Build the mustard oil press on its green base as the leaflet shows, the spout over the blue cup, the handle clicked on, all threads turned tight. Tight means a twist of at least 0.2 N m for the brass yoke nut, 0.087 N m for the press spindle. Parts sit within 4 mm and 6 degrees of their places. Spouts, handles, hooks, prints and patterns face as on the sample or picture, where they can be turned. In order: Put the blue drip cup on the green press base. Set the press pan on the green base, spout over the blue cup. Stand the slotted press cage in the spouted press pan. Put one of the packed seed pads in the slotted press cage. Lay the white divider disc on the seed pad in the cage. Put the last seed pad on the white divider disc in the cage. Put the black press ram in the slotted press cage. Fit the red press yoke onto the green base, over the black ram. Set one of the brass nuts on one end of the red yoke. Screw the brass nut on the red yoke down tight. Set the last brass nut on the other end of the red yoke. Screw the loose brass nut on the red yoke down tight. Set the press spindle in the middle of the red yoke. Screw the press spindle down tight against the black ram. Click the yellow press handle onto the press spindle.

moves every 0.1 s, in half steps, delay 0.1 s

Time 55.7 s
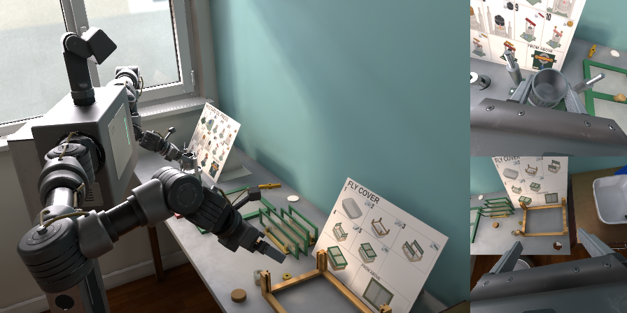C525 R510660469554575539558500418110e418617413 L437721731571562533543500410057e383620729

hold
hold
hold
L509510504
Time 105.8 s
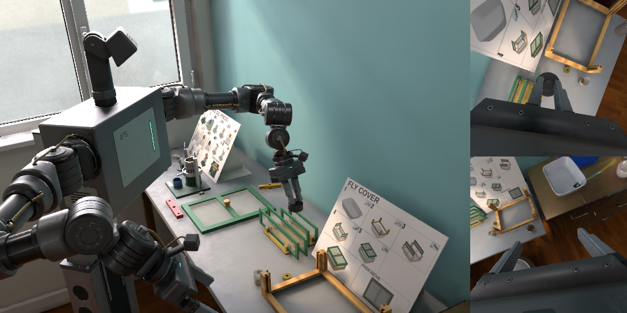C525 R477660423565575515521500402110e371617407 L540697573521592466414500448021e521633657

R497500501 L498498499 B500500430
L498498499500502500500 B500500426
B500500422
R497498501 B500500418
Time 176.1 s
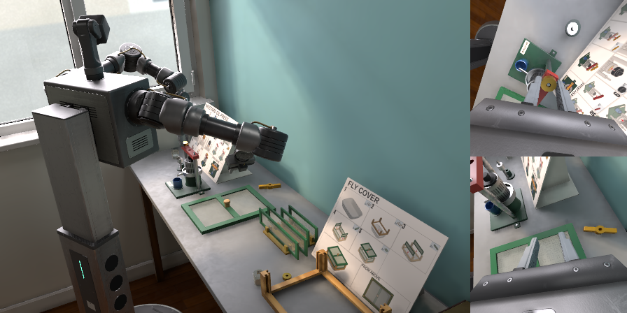C525 R489719693478574563595500533040e521649592 L431707745500600500583500556029e381603759

L500500500500612500500
L500500500500610500500e505488493
L500500500502612501500
L500500500501610498500e500502500
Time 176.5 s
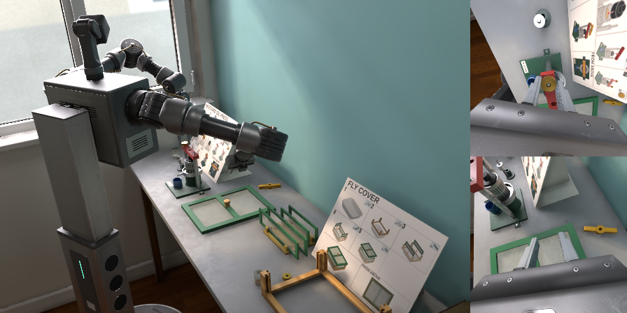C525 R489719693478574563595500533040e521649592 L431707745500600500598500482029e382600757

L500500500501612498500
L500500500500612500500e498506503
L500500500500612500500
L500500500501612498500e498506503
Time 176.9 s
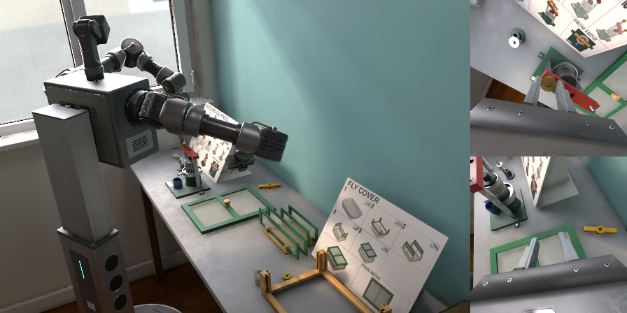C525 R489719693478574563595500533040e521649591 L430707745500600500558500419029e382600757

L501500498501612498500
L501500498500612500500e498504503
L501500498500610500500
L501500498500612500500e499504502
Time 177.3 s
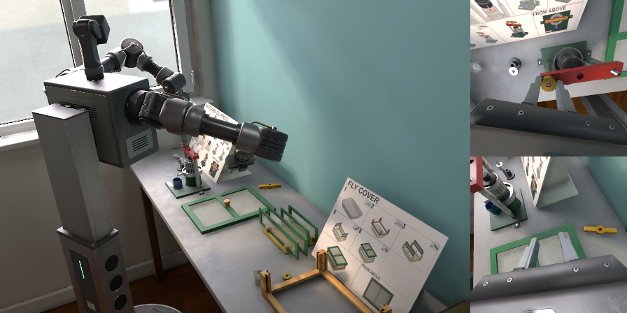C525 R489719693478574563595500533040e521649592 L430707745500600500485500401029e382600757

L501500498501612498500
L501500498501610498500e498506503
L501500498501612498500
L501500498501610498500e498506503
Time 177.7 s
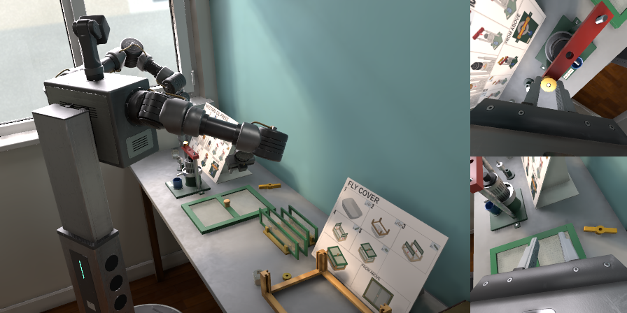C525 R489719693478574563595500533040e521648592 L430707745500600500420500440029e382599757

L501500498501612498500
L501500498501604498500
L501500498501568498500
L501500498500530500500
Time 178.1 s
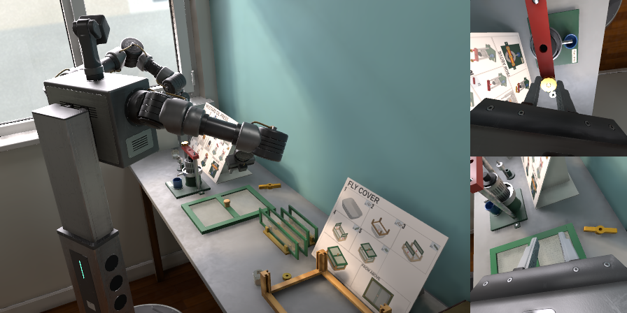C525 R489719693478574563595500533040e521649592 L431707745500600500400500508029e383598756

hold
hold
L501500498500484500512
L501500498500464500500
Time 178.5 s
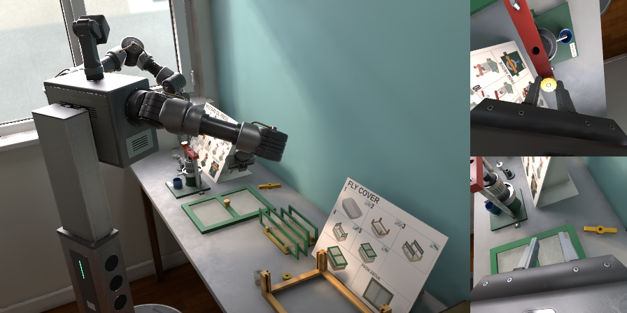C525 R489719693478574563595500533040e521649592 L431707745500600500401500514029e383598756

L501500498500430500500
L500500500500400500500
L499500502500382500500
L499500502501380498500
